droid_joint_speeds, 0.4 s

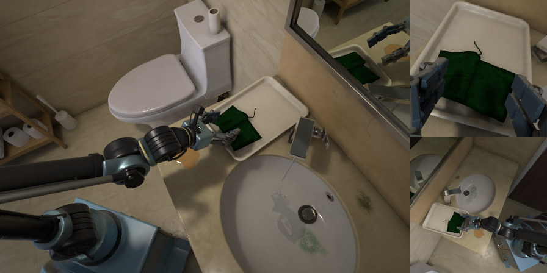R joints 43 -7 127 15 36 161, 718 -374 894, 69 -44 -57, -53 -85 0, 85. Camera 336 -518 1603, 41 24 -88, 32 -94 -11

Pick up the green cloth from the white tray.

[-0.06, 0.41, 0.36, -0.05, -0.02, 0.06, 0.29]
